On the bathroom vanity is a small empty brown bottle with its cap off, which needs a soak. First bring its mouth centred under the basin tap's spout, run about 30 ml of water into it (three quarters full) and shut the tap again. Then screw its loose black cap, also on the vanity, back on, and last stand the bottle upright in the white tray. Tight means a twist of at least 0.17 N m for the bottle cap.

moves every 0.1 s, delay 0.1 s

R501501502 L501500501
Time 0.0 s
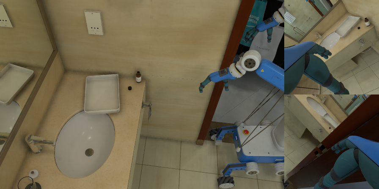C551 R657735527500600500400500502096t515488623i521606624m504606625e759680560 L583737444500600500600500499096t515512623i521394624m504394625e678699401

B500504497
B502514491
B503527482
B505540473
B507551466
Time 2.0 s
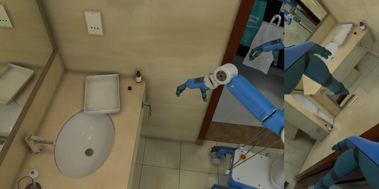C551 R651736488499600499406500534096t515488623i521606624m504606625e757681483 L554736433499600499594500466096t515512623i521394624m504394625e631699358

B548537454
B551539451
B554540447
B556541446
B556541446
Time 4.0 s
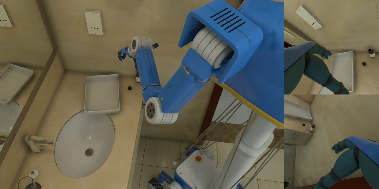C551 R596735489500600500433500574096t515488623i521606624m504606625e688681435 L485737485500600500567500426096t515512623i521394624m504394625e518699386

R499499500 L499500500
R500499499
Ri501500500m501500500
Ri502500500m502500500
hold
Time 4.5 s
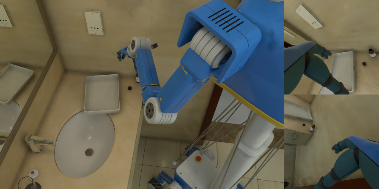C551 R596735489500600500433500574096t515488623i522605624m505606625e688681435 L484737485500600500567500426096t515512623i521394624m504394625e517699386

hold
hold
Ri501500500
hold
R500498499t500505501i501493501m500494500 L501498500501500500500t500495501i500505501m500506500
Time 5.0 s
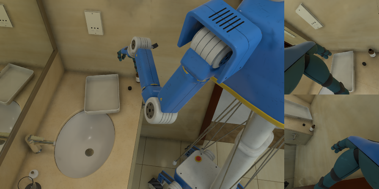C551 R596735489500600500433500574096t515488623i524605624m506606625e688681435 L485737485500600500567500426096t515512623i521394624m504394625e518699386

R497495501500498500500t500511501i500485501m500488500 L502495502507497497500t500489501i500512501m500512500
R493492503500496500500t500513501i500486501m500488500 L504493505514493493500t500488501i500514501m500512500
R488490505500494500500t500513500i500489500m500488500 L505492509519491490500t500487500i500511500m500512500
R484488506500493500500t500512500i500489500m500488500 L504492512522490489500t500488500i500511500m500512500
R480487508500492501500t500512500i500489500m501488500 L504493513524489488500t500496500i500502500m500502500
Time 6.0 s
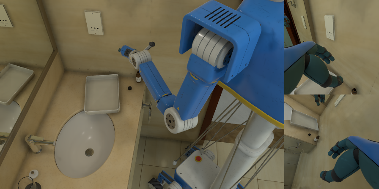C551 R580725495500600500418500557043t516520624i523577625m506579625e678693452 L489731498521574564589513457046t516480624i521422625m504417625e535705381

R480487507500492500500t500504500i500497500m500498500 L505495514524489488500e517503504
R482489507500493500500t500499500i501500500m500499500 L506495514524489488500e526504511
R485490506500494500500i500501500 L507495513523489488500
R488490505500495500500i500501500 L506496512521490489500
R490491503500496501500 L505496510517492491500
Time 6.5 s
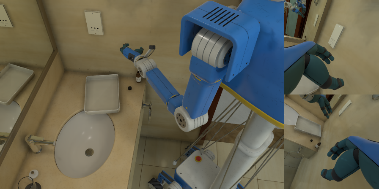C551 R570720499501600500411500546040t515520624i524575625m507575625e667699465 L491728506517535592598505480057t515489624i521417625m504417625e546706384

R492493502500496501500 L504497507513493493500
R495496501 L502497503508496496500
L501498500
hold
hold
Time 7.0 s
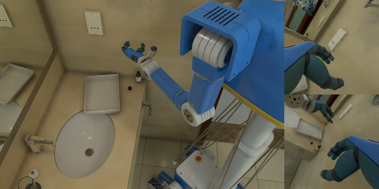C551 R567718500500600500410500543041t515519624i524575625m507575625e663700470 L492726510512519598599500488057t515489624i521417625m504417625e553706390

hold
hold
R501498498 L501498499
L501497499
hold
hold
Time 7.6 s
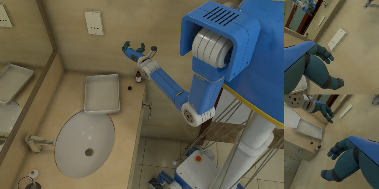C551 R567718500500600500410500543041t515519624i524575625m507575625e663700470 L492726510512519597599500488057t515489624i521417625m504417625e553706390

hold
L501500498
R500502499e499504500 L501503499e500504500
R500507499e499509500 L500506499e500509500
R501511499e499513500 L500510499e500513500
R501514499e499517500 L500514499e501516500
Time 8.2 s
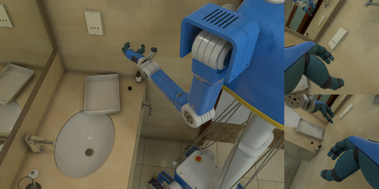C551 R567720500500600500410500543041t515519624i524575625m507575625e663702470 L492728509512519597599500488057t515489624i521417625m504417625e553708390

R501518498e499520500 L501519499e500520500
R501522498e500522500 L501522499e500522500
R500525499e501522499 L500524498e499522500
R500526499e501521499 L500525498e499522500
R500522499e500521500 L500522499e499521500
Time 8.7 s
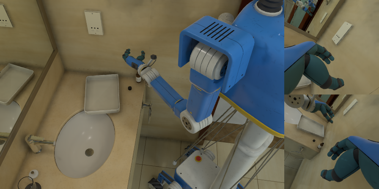C551 R567730500500600500410500543041t515519624i524575625m507575625e664712470 L492739509512519597599500488057t515489624i521417625m504417625e553718390

R501521499e500521500 L501521499e500521500
R501519499e499521500 L501519499e500521500
R501519498e500521500 L501519499e500521500
R501520498e500522500 L501520499e500522500
R501521499e500522500 L500521499e500522500
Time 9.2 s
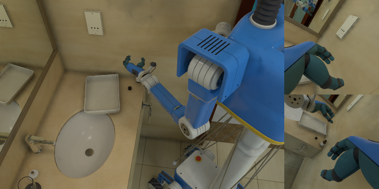C551 R567744500500600500410500543041t515519624i524575625m507575625e664723469 L492752509512519597599500488057t515489624i521417625m504417625e553729390

R500520499e499522501 L500520499e500522500
R500520499e499522501 L500520499e500521500
R500520499e499522501 L501520499e501522500
R501521499e500522500 L501521498e500522500
R501520499e499522500 L501519498e500522500
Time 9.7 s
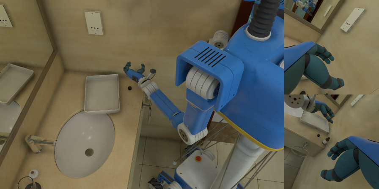C551 R567755500500600500410500543041t515519624i524575625m507575625e664735469 L492764509512519597599500488057t515489624i521417625m504417625e553741390

R501520499e499522500 L500520499e500522500
R500521498e499522500 L500521499e500522501
R500520498e499522501 L500520499e500522500
R500520499e499522500 L501520499e500522500
R501520499e500521500 L501520499e500521500
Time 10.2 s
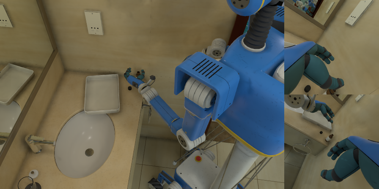C551 R567767499500600500410500543041t515519624i524575625m507575625e664747469 L492775509512519597599500488057t515489624i521417625m504417625e553753390

R501521499e500521500 L501521499e500521500
R501520499e500521500 L500520499e500521500
R500519499e499521501 L500518499e500521500
R500520499e499522500 L500520499e500522500
R500520499e499522500 L500520499e500522500
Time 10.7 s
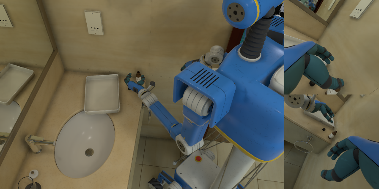C551 R567778500500600500410500543041t515519624i524575625m507575625e664758469 L492786509512519598599500488057t515489624i521417625m504417625e553764390

R501520499e499522500 L501520499e500522500
R501520499e500521501 L501519499e500521500
R501520499e500522500 L501521499e500522500
R500518499e499522501 L500518499e501522500
R500515499e497523502 L500515499e502522500
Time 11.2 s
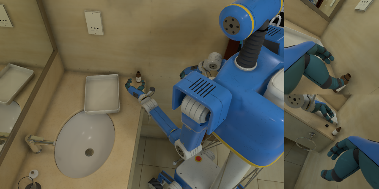C551 R567789500500600500410500543041t515519624i524575625m507575625e664769469 L492798509512519597599500488057t515489624i521417625m504417625e553775390

R500511499e497518502 L500510499e502517500
R501507499e499510501 L500506499e501510500
L501502499e500503500
hold
hold
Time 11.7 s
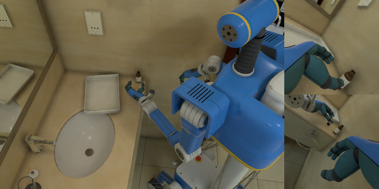C551 R567794500500600500410500543041t515519624i524575625m507575625e663777470 L492802509512519597599500488057t515489624i521417625m504417625e553783390

R500500499
hold
L500499499
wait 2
Le505500503
hold
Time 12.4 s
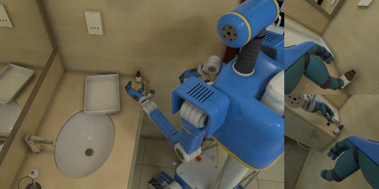C551 R567794500500600500410500543041t515519624i524575625m507575625e663777470 L492802509512519597599500488057t515489624i521417625m504417625e553783390

Le507499504
hold
Le508499505
Le510499507
Le511498508
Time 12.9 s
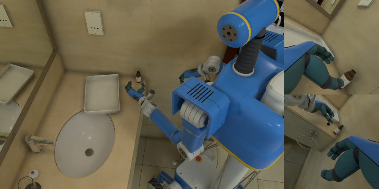C551 R567794500500600500410500543041t515519624i524575625m507575625e663777470 L492803509512519598599500488057t515489624i521417625m504417625e556782392

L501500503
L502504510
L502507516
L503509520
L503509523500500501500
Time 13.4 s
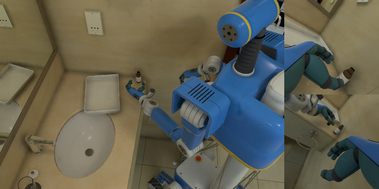C551 R567794500500600500410500543041t515519624i524575625m507575625e663777470 L493805514512519598599500488057t515489624i521417625m504417625e556782396

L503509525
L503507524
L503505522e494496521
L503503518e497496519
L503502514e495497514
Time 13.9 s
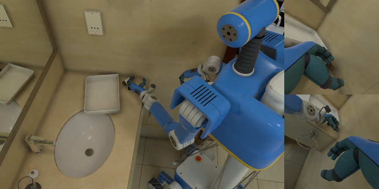C551 R567794500500600500410500543041t515519624i524575625m507575625e663777470 L494809527512519598599501488057t515489624i521417625m504417625e547781405

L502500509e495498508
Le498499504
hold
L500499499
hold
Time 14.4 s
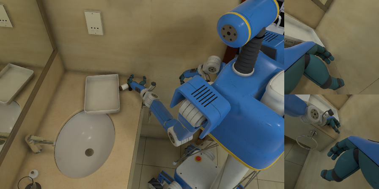C551 R567794500500600500410500543041t515519624i524575625m507575625e663777470 L494810530512519598599501488057t515489624i521417625m504417625e546780409

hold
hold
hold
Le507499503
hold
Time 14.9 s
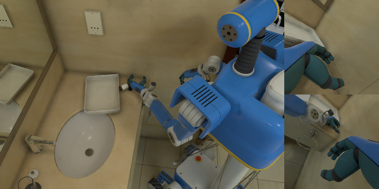C551 R567794500500600500410500543041t515519624i524575625m507575625e663777470 L494810530512519597599501488057t515489624i521417625m504417625e546780409

hold
L499487497497506497500t500494500i500505500m500505500
L497475494494512494500e499503490
L495471491491517492500i500505500e478503482
L492477488488519491500t501492499i500505500
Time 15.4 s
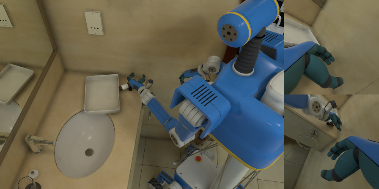C551 R567794500500600500410500543041t515519624i524575625m507575625e663777470 L494805530521522595598496479050t515486624i521421625m504421625e548780408

L490481490486519496500t501500500i500501500m500500501
L490487492484516504500t501492499i500506499m500503500
L491491495483513512500t500503500i500499500m500501500e458490496
L492494496483511517500e460488498
L492496497483510518500
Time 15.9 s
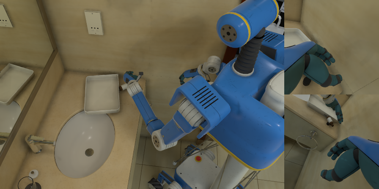C551 R567794500500600500410500543041t515519624i524575625m507575625e663777470 L490798524545550574588488454041t516480624i521425625m504424625e527778402

L491496497482510518500
L490496497482510519500
L490497497482510519500
L491498497482510519500
L491498497482511519500
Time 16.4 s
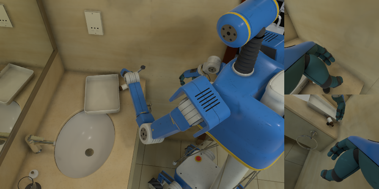C551 R567794500500600500410500543041t515519624i524575625m507575625e664777470 L484799522533583544580499441045t515484624i521423625m504423625e512771405

L491499497482510519500
L491499498482510519500
L491499498482510519500
L492500498483510518500
L493500498484509517500
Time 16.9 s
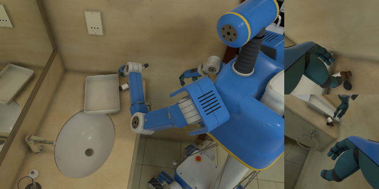C551 R567794500500600500410500543041t515519624i524575625m507575625e664777470 L478799519506599510567503426045t515484624i521423625m504423625e502763413

L493500497485509516500
L494499497487507513500
L496500498490505510500
L498499499495503506500
hold
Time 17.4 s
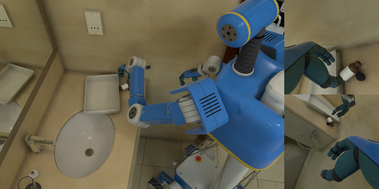C551 R567794500500600500410500543041t515519624i524575625m507575625e664777470 L474800518482598487557500418045t515484624i521423625m504423625e499757420

hold
hold
L501506499500501500500
L501514500500502500500e500501499
L502520500500503500500
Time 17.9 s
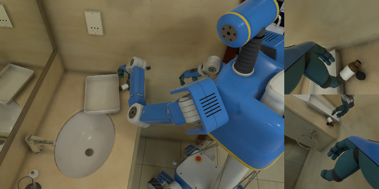C551 R567794500500600500410500543041t515519624i524575625m507575625e664777470 L474802518481597487556500417045t515484624i521423625m504423625e499756420

L501522500501504500500
L501522499
L501519499
L501516500
L501512500
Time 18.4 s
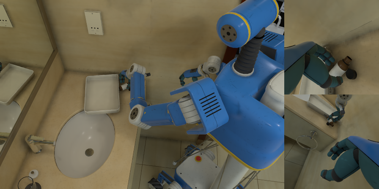C551 R567794500500600500410500543041t515519624i524575625m507575625e663777470 L474813518481597488552500415045t515484624i521423625m504423625e500758419

L500506499
hold
hold
hold
Lt500489500i500512500m500512500
